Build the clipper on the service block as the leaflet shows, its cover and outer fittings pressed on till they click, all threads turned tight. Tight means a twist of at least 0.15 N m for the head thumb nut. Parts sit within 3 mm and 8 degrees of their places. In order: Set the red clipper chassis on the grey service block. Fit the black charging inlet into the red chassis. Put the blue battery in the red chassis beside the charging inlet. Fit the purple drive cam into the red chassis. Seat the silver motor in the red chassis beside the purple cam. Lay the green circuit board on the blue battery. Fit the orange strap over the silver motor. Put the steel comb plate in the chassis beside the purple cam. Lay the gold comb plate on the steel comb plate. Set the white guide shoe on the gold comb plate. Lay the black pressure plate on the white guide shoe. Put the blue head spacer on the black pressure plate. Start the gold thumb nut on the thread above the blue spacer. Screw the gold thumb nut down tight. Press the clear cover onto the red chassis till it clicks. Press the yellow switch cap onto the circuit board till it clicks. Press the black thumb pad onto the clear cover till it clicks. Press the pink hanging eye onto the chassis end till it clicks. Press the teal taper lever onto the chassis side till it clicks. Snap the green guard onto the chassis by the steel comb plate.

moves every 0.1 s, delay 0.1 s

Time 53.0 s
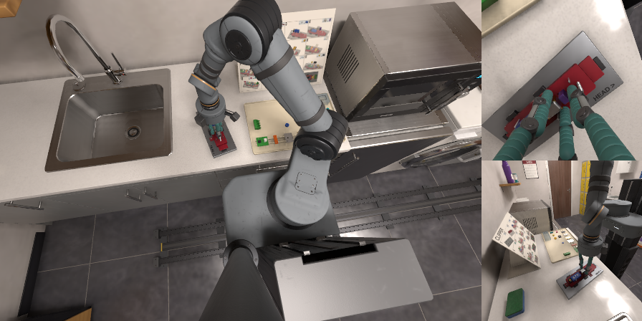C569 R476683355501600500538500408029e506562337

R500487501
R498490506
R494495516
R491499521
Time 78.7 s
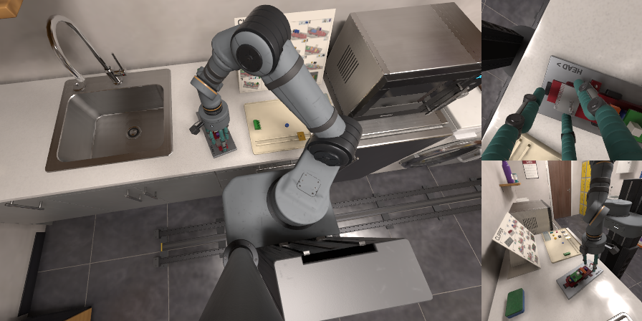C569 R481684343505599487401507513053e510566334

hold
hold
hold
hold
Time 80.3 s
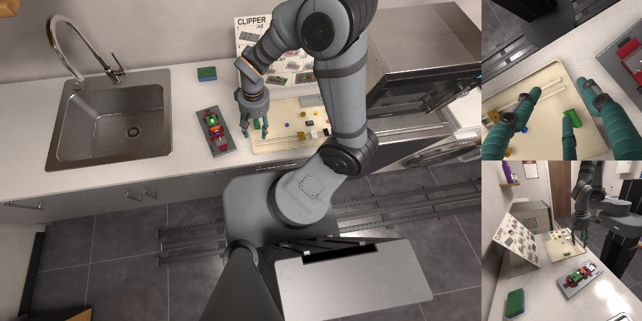C569 R519670348511599492410506458065e536551328

R560503508500473499500
R560503508500473499500
R559503508500474499500
R559505508500475499500
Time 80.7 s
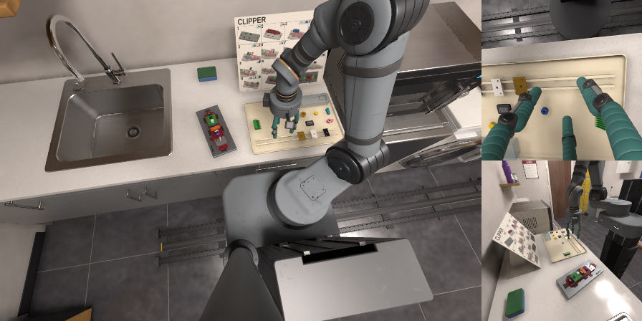C569 R545671351513599497434506425065e550549326

R557508508501478499500
R548513507501482499500
R535516505500487499500
R519516504
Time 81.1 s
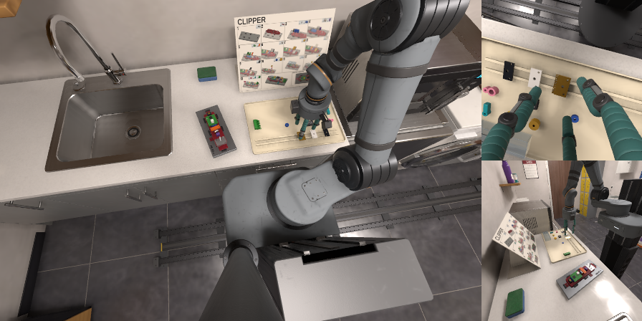C569 R568676354513599501460506408065e563549327

R507513503501498499500
R501507501
R499502500
hold
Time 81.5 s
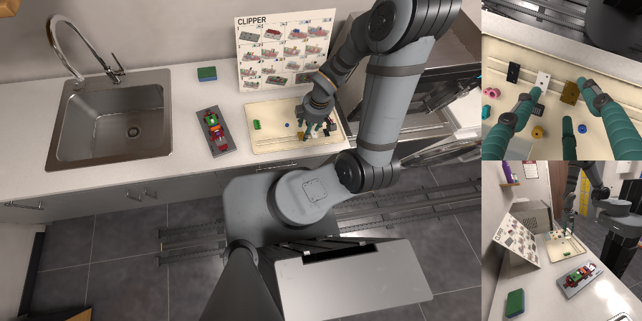C569 R572680354514599502464507407065e566553330

R500500501
hold
hold
R500505500
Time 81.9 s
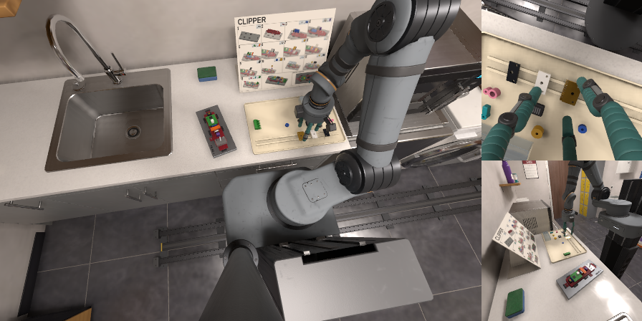C569 R572680354514599502464507407065e566553330

R500511500
R500514500
R500514499
R499511500500501500500
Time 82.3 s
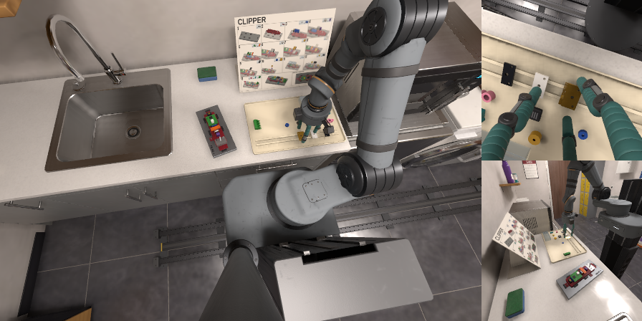C569 R572685354514599502464507407065e566556332

R500507500500501500460
R500503500500500500460
R500501500500500500460
R500500500500500500460
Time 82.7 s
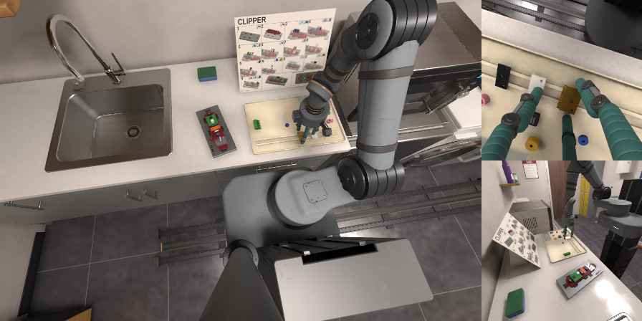C569 R571688354514599502463507407056e565559334

R500500500500500500460
R500500500500500500490
R500500500500500500490
R500500500500500500490
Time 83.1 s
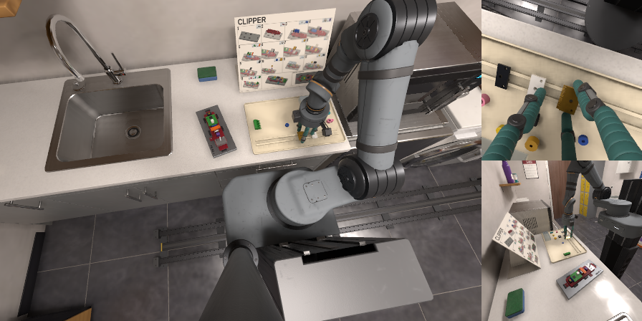C569 R571688354514599502463507407050e565559334

R500499500
R500492500
R499482500500501500500
R493468499500505500500e499475481
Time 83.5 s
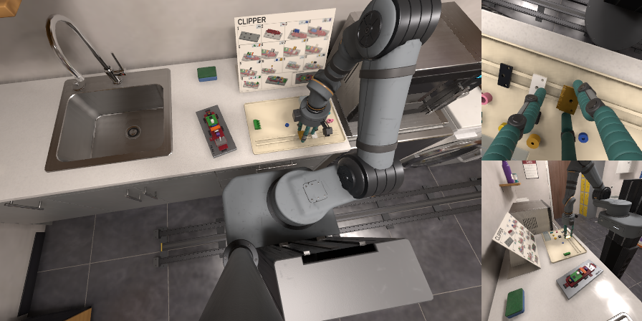C569 R571685354514599502463507407050e565558333

R483458498500511500500
R466464495499517500500
R450476493499521500500
R441487493499523500500
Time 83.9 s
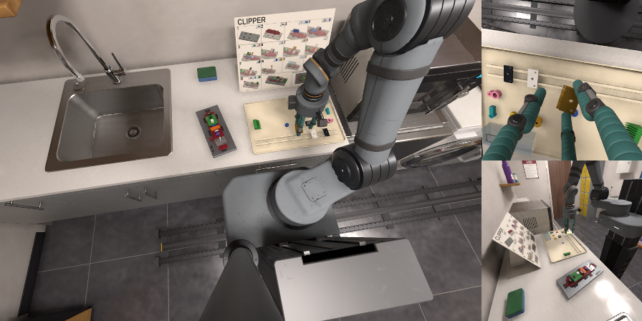C569 R561670353514599500445508417050e562548325

R439494493499524500500
R439497492500525501500
R439498491500527501500
R440499492500527501500
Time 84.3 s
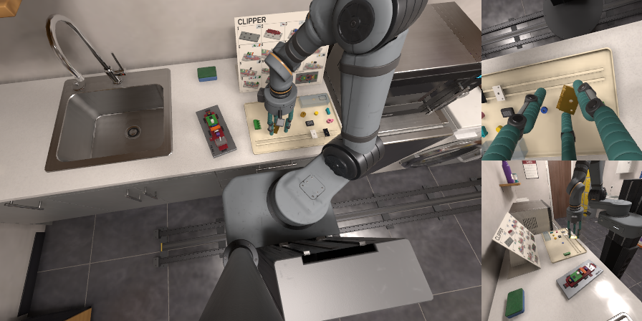C569 R535667350514599495419508442050e549547325

R439499492500527501500
R438498492500526501500
R439498492500525501500
R440500492500523501500
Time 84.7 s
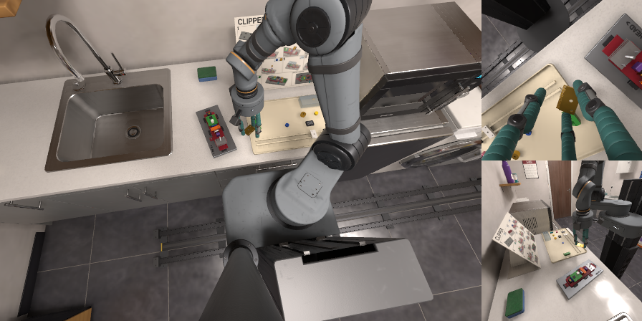C569 R508666347510599490403508479050e534549329

R442503493500521501500
R450508494500518501500
R461512495500513501500
R478514497500507501500
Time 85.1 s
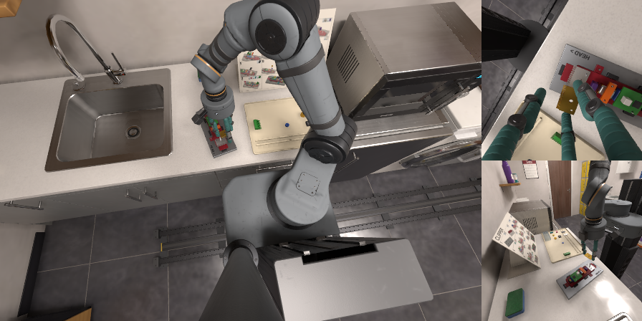C569 R484668344507599487401508509050e518554331

R492513500
R499507501
Re507505496
hold
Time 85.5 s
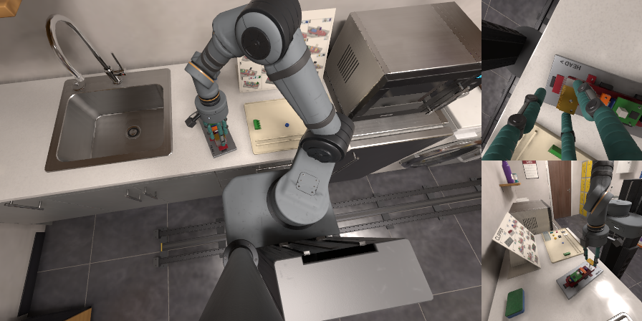C569 R480673343506599487401508513050e512558333

hold
R500504500
R500508500
R500507500
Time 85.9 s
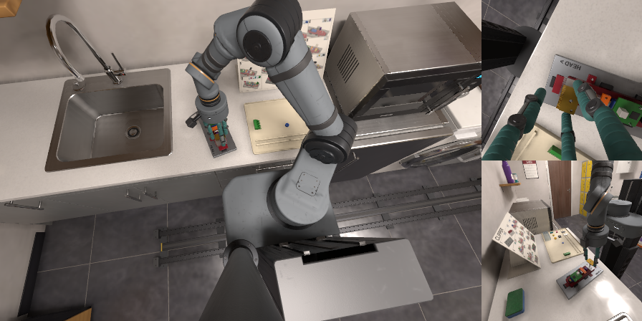C569 R480674343506599487401508512050e513559333

R500504500500501501500
R500503500
R500503500
hold
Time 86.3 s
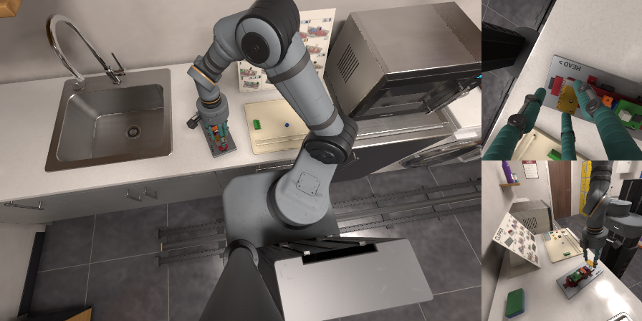C569 R480676344505599487401507513050e512560333

hold
hold
R501505500
R501510500e498507500
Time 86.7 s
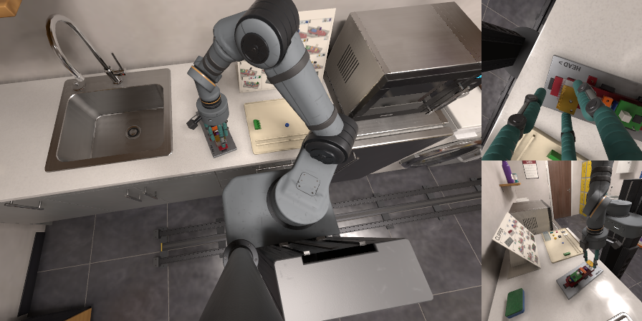C569 R480676344505599487401507513050e512560333

R500511500e497509501
R500510500e498507501
R500508500
R500506500
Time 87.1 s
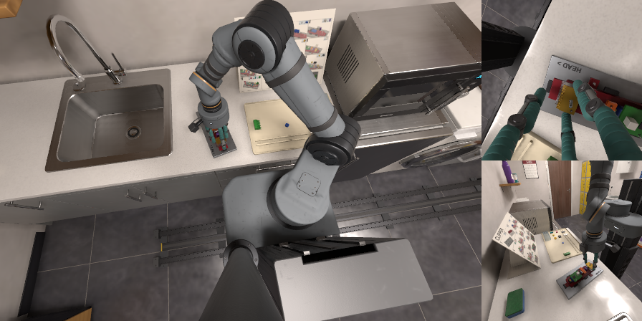C569 R480681344505599487401507513050e511564334

R500504500
R500503500500500500514
R500502500
hold
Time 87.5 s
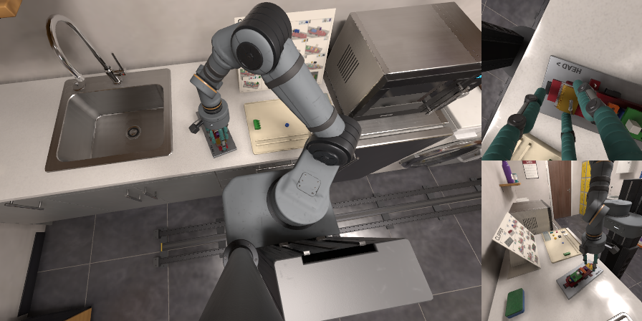C569 R480683344505599487401507513052e510565335

R500501500
hold
hold
R500498500
R500492500
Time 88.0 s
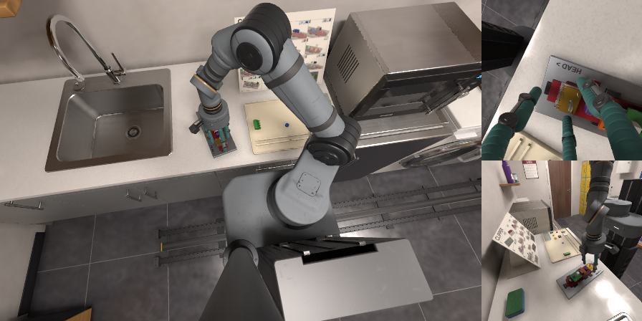C569 R480683343505599487401507513064e510565335

R502483500500499500500
R511472501500496500497
R523466503500492500500
R540475506500487500500
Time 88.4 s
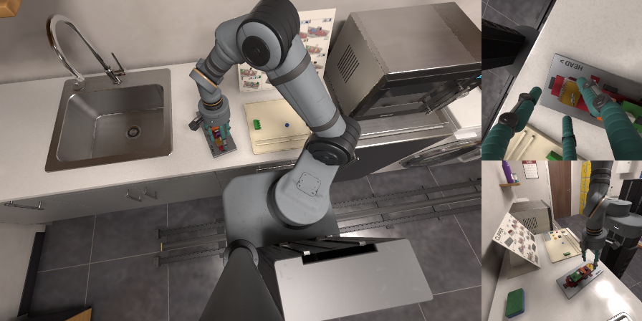C569 R483676344505599487401507510064e515560333

R554490507500482499500
R560499508500479499500
R560502508500478499500
R560503507500478500500
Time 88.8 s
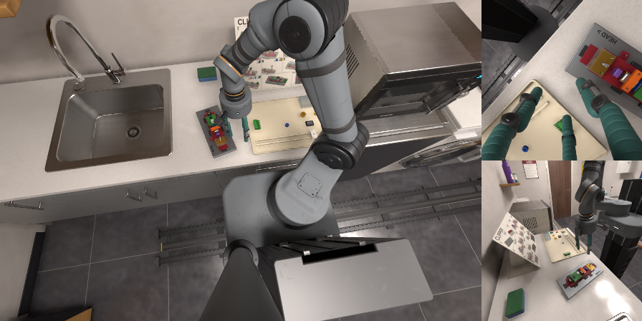C569 R504669346508599489401506485061e529552330

R561502508500477500500
R561502508500476499500
R560503508501476499500
R559503508501476499500
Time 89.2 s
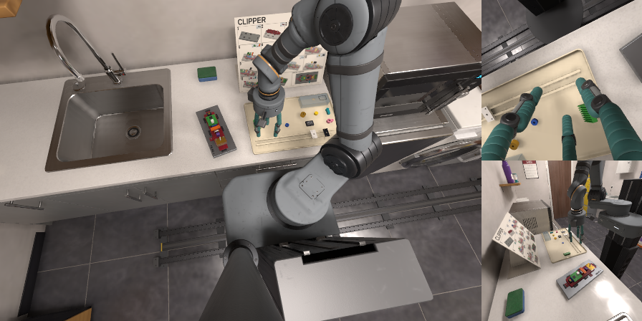C569 R531670350510599493413506452061e544549328

R559502508500477499500
R559502509500478499500
R560503509500478499500e534501494
R560505508500479499500
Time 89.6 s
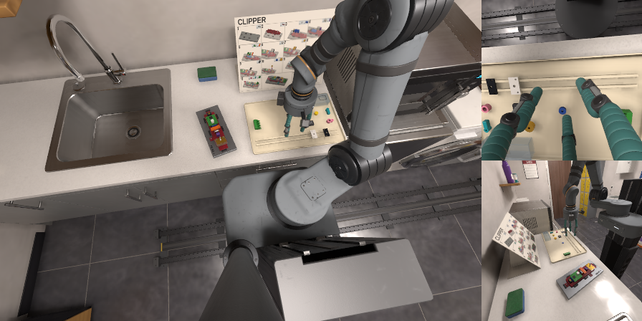C569 R557671353512599497435506424061e559548326

R557507507501481499500
R548512507501485499500
R536517507500489499500
R520516505500494499500
